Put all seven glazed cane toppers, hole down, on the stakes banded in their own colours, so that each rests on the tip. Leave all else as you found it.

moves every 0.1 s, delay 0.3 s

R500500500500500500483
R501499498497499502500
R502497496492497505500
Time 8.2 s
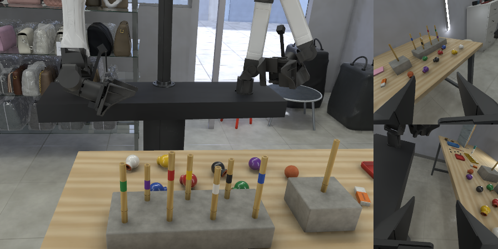C524 R465585484594534501506487401075 L565564500447523419417506556075

R503499494485494508500
R503502491478491511500
R504507489474488512500
R504512490472486514500
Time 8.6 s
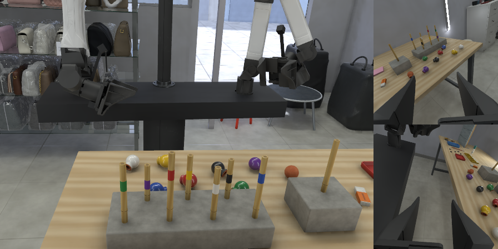C524 R465585485594534502507486401058 L565564500447523419417506556075

R504517491472485514500
R504519491472484515500
R503520491471483515500
R502520489471482515500
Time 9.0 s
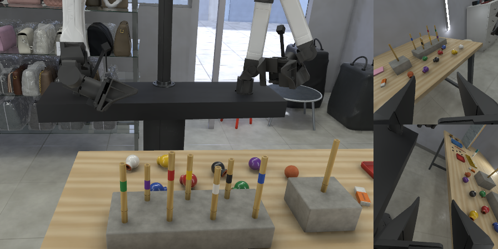C524 R466584481591541502517466407058 L565564500447523419417506556075

R501519488471481514500
R500520488471480514500
R499520489472479514500
R498520490473479514500
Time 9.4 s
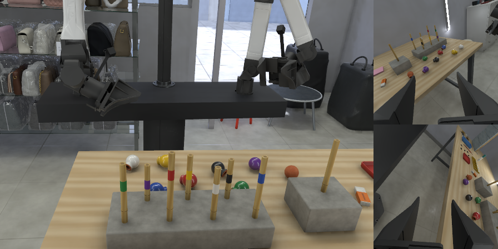C524 R467588478587549503532448421058 L565564500447523419417506556075

R497520490474478514500
R496519490474477514500
R495519489475477514500
R494518489475476513500
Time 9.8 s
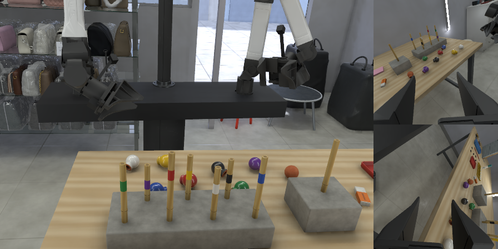C524 R468591475582557503548435441058 L565564500447523419417506556075

R493518490476476513500
R492518489477475513500
R492518489477474513500
R491517488478474513500
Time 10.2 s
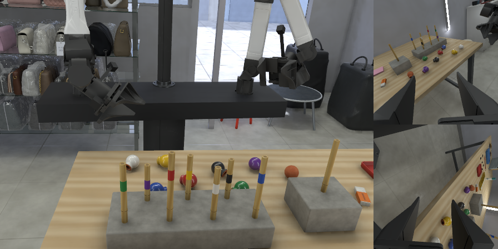C524 R468594472576565504562429466058 L565564500447523419417506556075

R491516488478473513500
R490515487479473513500
R489514486479472513500
R489513485480471513500
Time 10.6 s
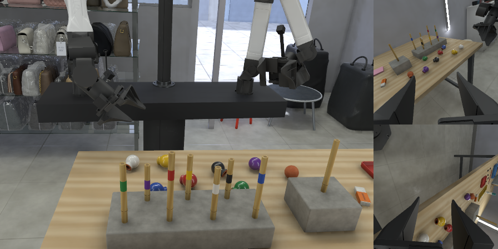C524 R467597468570571505571430493058 L565564500447523419417506556075

R488513485481471512500
R488512485481470512500
R488512485482470512500
R488511485483469512500
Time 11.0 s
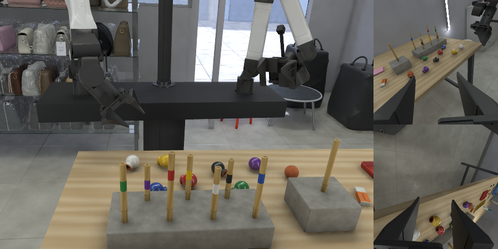C524 R466599464563577506575437521058 L565564500447523419417506556075

R489510487485473511500
R491508490
hold
hold
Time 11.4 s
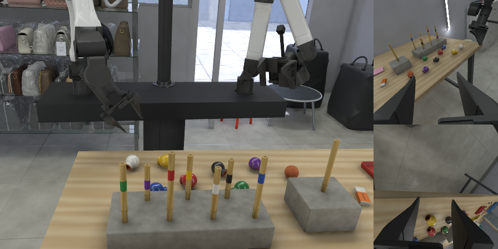C524 R465601460556583507571448547058 L565564500447523419417506556075

R495504499498494504500
R496504494496490505500
R496503489493484507500
R495503484489478508500
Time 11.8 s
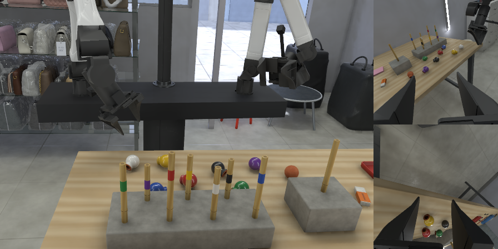C524 R463602458551585507567455559058 L565564500447523419417506556075

R494503481487473509500
R493503481487470510500
R491504482487468511500
R491504482488467511500
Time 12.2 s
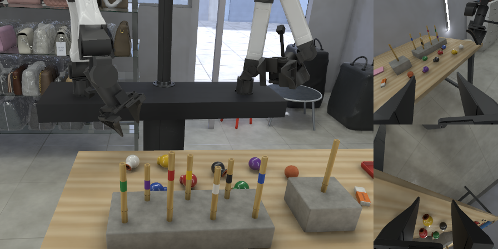C524 R463602456548587507562460568058 L565564500447523419417506556075

R491503482488467512500
R491501482489467512500
R492500481489466511500
R493499481490466511500
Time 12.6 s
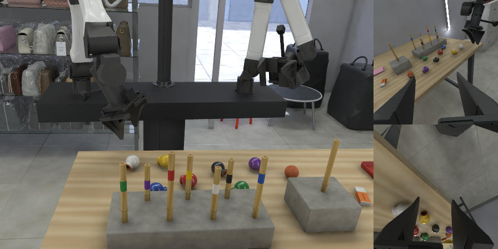C524 R463602451541591507545473585058 L565564500447523419417506556075

R493499481490465511500
R494499481491465511500
R495498482492465511500
R496498482492465511500
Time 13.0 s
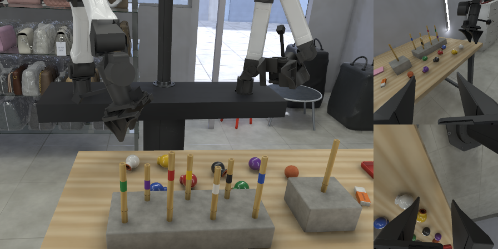C524 R462601446533594507523485596058 L565564500447523419417506556075

R497497481493465511500
R498497482494465512500
R499496482494464512500
R500496483495464512500
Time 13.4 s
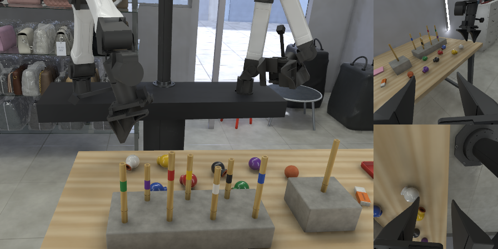C524 R462600441524597506497494600058 L565564500447523419417506556075

R500495484496464512500
R501495485496464511500
R502496485497465511500
R503496485497466510500
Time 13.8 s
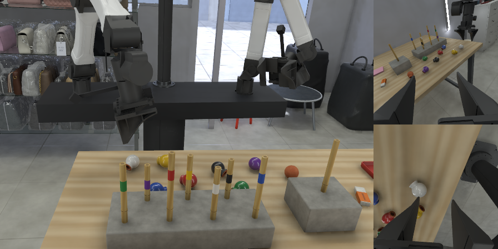C524 R463599436516599505471500596058 L565564500447523419417506556075

R505497485497468510500
R509498482496471508500
R512501480495475507500
R512509483495479506500
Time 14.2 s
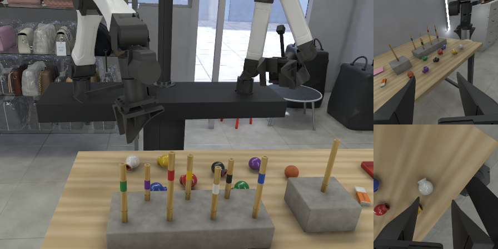C524 R464597432508600504446501584058 L565564500447523419417506556075

R509518488497483505500
R503526496500488505500
R499530500501491505500
R497527502502494504500
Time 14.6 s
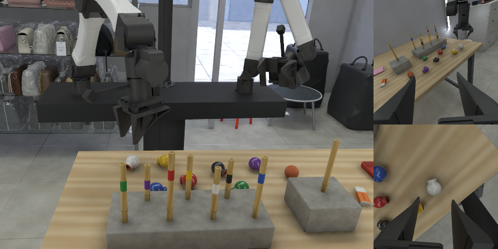C524 R467596428503600501431501572058 L565564500447523419417506556075

R496523504502496504500
hold
hold
R503520498500499500500
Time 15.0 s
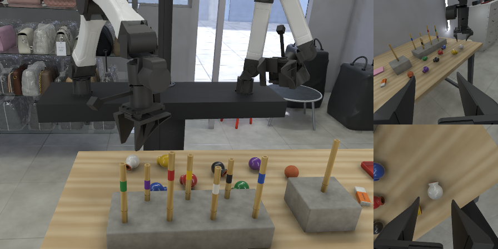C524 R467600428500600501426500567058 L565564500447523419417506556075

R506530496499499498500
R506539497
R504546500
R501545503502499500500
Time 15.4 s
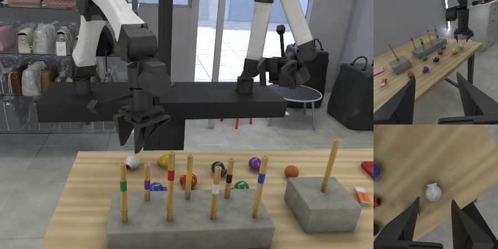C524 R467602428500600501425499566058 L565564500447523419417506556075

R500539505503499500500
R500528505
R501520503502499500500
hold
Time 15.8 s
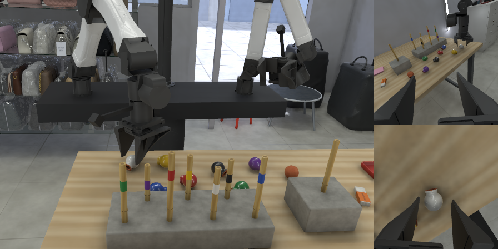C524 R467611428500600501425499566058 L565564500447523419417506556075

R501512503502499500460
R501512504502499500460
R501511504502499500460
R500511505502499500490
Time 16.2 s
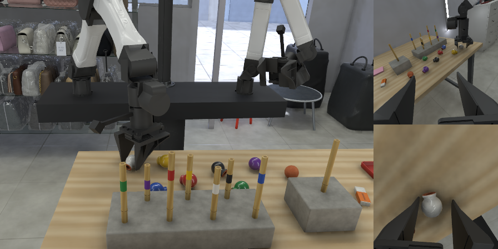C524 R467614428500600501425499567057 L565564500447523419417506556075

R500511505502499500490
R500511505502499500490
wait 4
R502489502501503499500
R504472501499507499500
R502474503500515500500
R500479504501522501500
R500484502499528501500
R499489502499532502500
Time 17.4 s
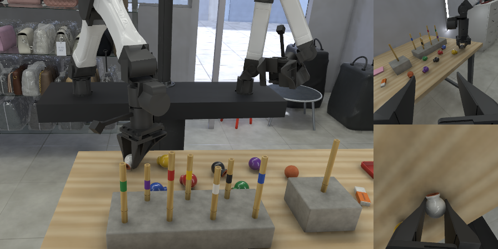C524 R468614428501600501426500567033 L565564500447523419417506556075

R497495503499535502500
R496498502499536502500
R496502501499535502500
R496504502500534502500
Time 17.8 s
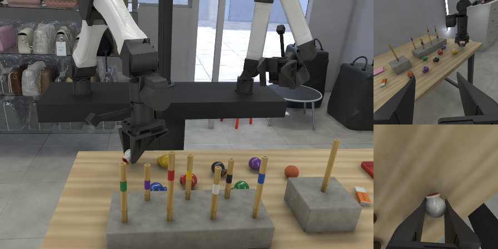C524 R467609428500600501438499579033 L565564500447523419417506556075

R496505501500531503500
R497504501500529503500
R497503500499527502500
R497503499499524502500
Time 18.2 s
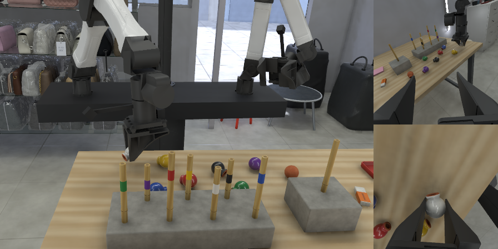C524 R467608428501600500462500592033 L565564500447523419417506556075

R499505495497522500500
R501508491496519499500
R499516492497516500500
R496523496498512501500
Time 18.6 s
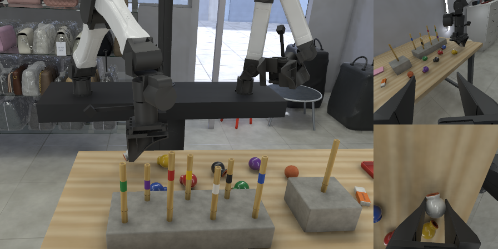C524 R467608428501600499482501598033 L565564500447523419417506556075

R495527498500508502500
R493526501501506503500
R493523503
hold
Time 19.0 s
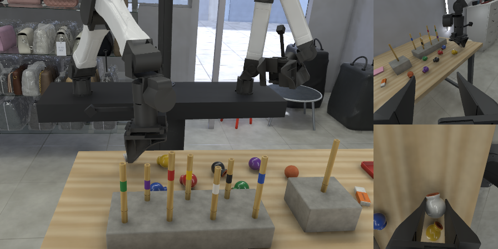C524 R467610428501600498496502600033 L565564500447523419417506556075

hold
hold
R497507500501501501507
R500500499500500500525
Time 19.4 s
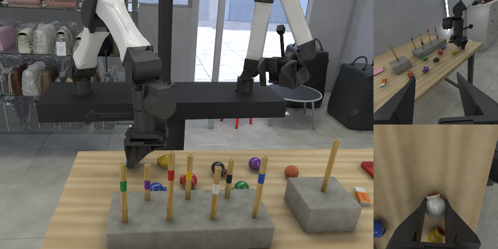C524 R467613428501600498499502600033 L565564500447523419417506556075

R501499498
hold
hold
R500496499500499500500
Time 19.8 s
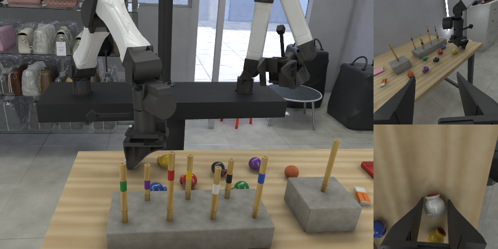C524 R467613428501600498500502600055 L565564500447523419417506556075

R500479500501496499500
R501461502502491498500
R503449499502484496500
R507442495500477494500
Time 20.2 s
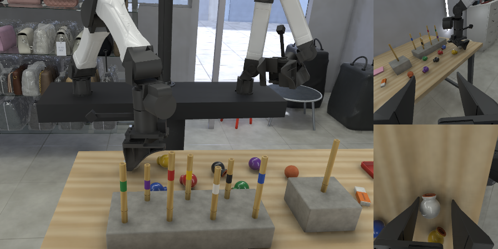C524 R468613428501600498499502600058 L565564500447523419417506556075

R506447497501471492500
R503459501502467492500
R501472505504465493500
R499482507506464494500
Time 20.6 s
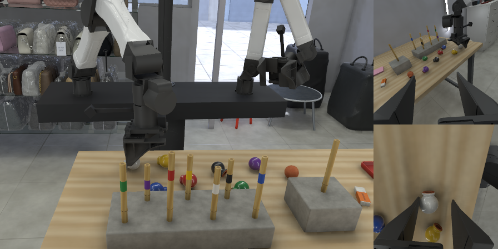C524 R467608428501600501492499600058 L565564500447523419417506556075

R498486507506463494500
R498487507506463494500
R500484505504465493500
R503481501502467492500
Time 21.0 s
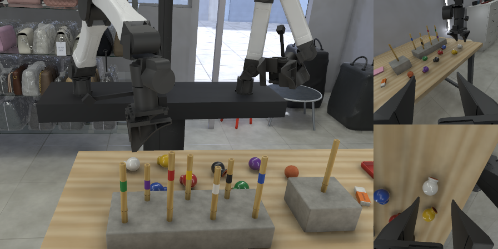C524 R469599428506600502467500594058 L565564500447523419417506556075

R506482496499470491500
R508487492497474491500
R505503494499479493500
R502519497501484496500
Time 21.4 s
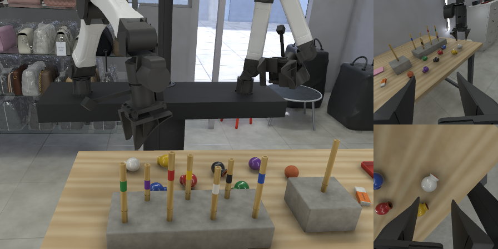C524 R468598428508599509442497582058 L565564500447523419417506556075

R498528503503489498500
R495532507505493500500
R495529507
hold
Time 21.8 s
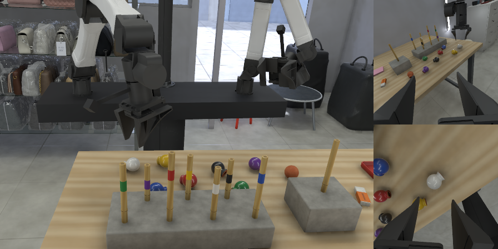C524 R470597427511599510428501569058 L565564500447523419417506556075

hold
hold
hold
R499510495500506500500
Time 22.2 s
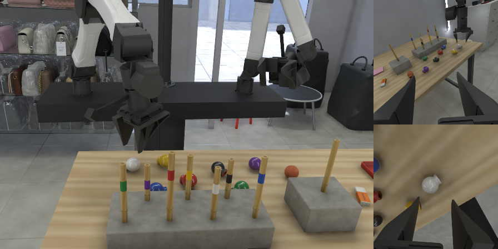C524 R468602429510599513424499565058 L565564500447523419417506556075

R500509490497512501500
R500510486496518501500
R501511483495523501500
R502513482495524501500
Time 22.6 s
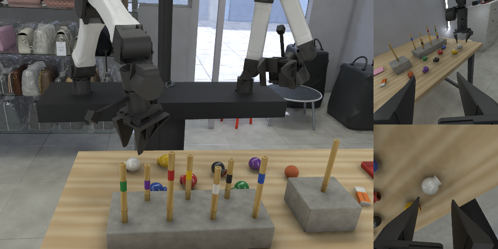C524 R469603428510599513424499565058 L565564500447523419417506556075

R502514482495524500500
R503516483495521500500
R502519485496518500500
R500524490497514501500
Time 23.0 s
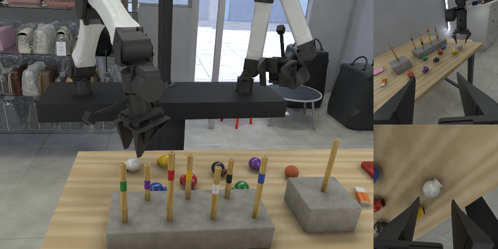C524 R469604427511599510433500574058 L565564500447523419417506556075

R497530496499510502500
R494532501501507503500
R492532505503505503500
R491529507
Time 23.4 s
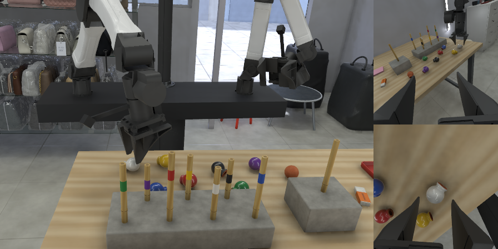C524 R470607424512599506445502583058 L565564500447523419417506556075

hold
hold
R495512501501502502460
R495511501501502502460
